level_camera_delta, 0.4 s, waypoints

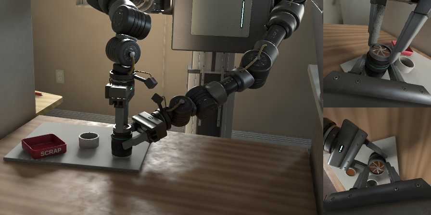R -93 448 1213, 0 100 0, -14 0 -99, 48. L -94 495 1211, -80 27 -53, -55 0 83, 57. Camera 1351, 1 31 95, 100 -4 0

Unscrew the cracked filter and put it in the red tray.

R500500499500477500494 L500500500500500500491
